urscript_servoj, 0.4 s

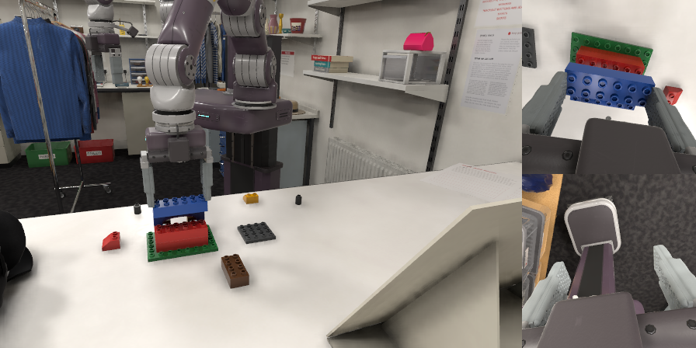R joints -4 -14 18 123 0 53 4, 306 -170 269, 0 0 -100, 0 -100 0, 94. L joints 24 39 12 86 0 43 36, 479 373 111, 0 0 -100, 86 -51 0, 89. Torso joints 846. Base. Camera 827 843 364, -73 -59 -34, -64 77 3
servoj([-0.0716, -0.2435, 0.3108, 2.1424, 0.0006, 0.9317, 0.0713]) # right
rq_move(0) # right
servoj([0.4127, 0.6889, 0.2099, 1.4981, -0.0011, 0.7464, 0.6258]) # left
rq_move(15) # left
set_torso([0.846])
set_base([0.000, 0.000, 0.0000])

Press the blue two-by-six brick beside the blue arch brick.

servoj([-0.0719, -0.2413, 0.3108, 2.1405, 0.0001, 0.9323, 0.0718]) # right
servoj([0.4082, 0.6915, 0.2126, 1.4977, -0.0083, 0.7400, 0.6266]) # left
rq_move(43) # left
